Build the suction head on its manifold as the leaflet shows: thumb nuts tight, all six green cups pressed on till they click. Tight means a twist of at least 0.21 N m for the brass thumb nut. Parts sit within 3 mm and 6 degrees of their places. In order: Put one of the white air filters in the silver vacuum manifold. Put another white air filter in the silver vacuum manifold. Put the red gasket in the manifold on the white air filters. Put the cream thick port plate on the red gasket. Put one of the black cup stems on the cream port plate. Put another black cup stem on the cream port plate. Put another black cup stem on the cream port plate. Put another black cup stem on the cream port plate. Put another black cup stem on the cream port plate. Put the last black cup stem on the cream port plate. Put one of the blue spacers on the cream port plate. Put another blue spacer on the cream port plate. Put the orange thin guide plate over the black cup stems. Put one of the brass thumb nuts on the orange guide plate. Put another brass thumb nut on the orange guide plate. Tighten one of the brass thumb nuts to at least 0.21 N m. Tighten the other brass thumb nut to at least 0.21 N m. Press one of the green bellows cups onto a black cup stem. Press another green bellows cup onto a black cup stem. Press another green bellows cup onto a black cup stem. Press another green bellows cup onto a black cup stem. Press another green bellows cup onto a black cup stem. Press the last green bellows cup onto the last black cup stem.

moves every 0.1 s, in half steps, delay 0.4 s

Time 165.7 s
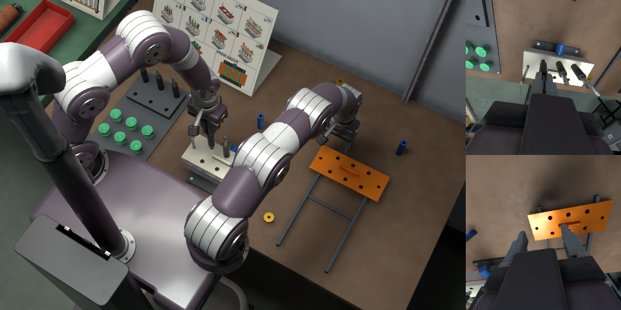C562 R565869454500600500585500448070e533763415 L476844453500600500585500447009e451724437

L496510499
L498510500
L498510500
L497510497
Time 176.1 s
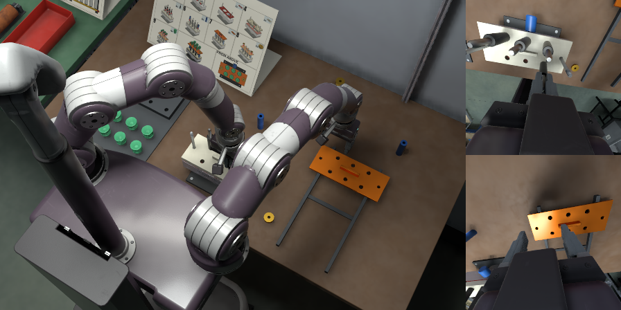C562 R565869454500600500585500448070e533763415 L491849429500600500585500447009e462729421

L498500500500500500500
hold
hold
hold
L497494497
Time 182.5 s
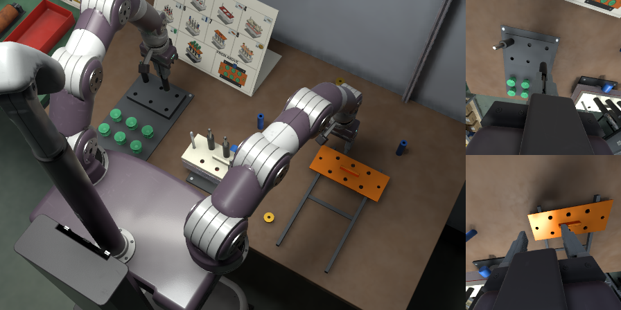C562 R565869454500600500585500448070e533763415 L443846503500600501585501447009e428732465

L543448417
L543448417
L543448417
L544448415
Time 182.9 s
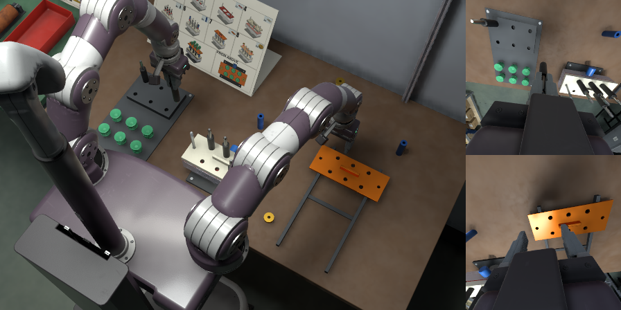C562 R565869454500600500585500448070e533763415 L453835486500600501585501447009e432720452

L544446415
L545454418
L539490425
L536530432
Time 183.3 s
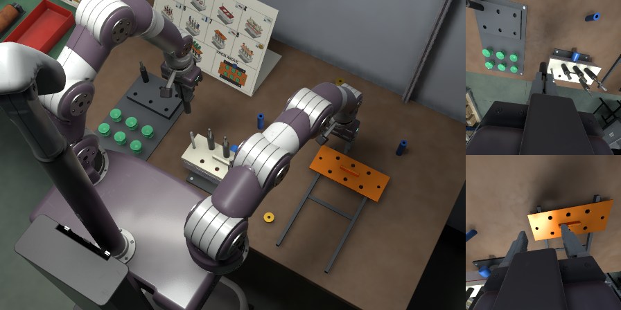C562 R565869454500600500585500448070e533763415 L462824468500600501585501447009e434711438

L530564441
L526582448498500500500
L523586454
L520580457e564552500
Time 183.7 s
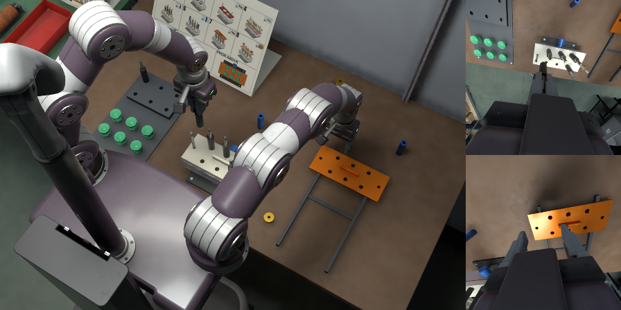C562 R565869454500600500585500448070e533763415 L471817452500600501585501447009e435706427

L514564466e551544499
L508546475e535536498
L503524486e517522498
Le506508499
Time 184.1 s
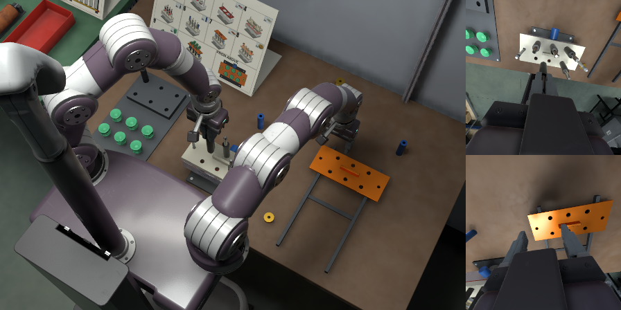C562 R565869454500600500585500448070e533763415 L478835440499600500585501447009e451718426

hold
hold
hold
hold
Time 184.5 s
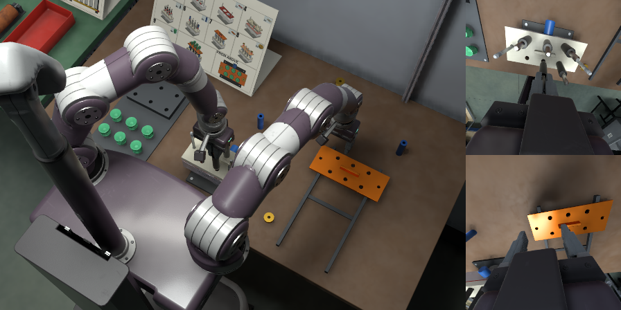C562 R565869454500600500585500448070e533763415 L480843435500600500585500447009e455722426

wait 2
L498500500
L498504502
L497508503
L496510501
L496510499
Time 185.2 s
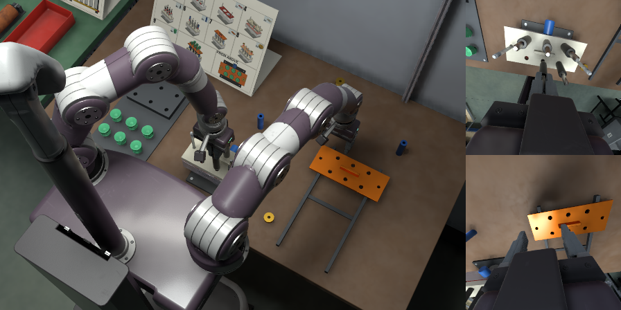C562 R565869454500600500585500448070e533763415 L480843435500600500585500447009e455722426

L496510499
L498510500
L498510498500500498500
L498510498
